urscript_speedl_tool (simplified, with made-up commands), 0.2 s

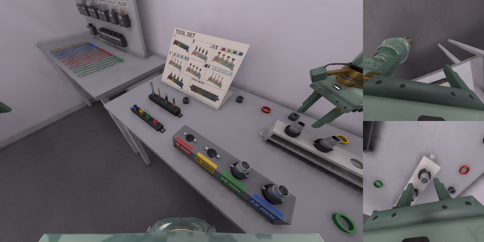R 400 278 254, 0 100 0, -9 0 100, 52. L -402 192 142, -1 100 0, -19 0 98, 110. Base. Head 0 50. Camera 1305, 0 76 64, 100 0 0

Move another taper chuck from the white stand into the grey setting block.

right: speedl(in_tool([-0.023, 0.004, 0.016, 0.00, 0.00, 0.03]), a=5)
right: rq_move(135)
left: speedl(in_tool([0.000, 0.000, 0.000, 0.00, 0.00, 0.00]), a=5)
left: rq_move(0)
set_base([0.000, 0.000, 0.00])
set_head([0.00, 0.00])
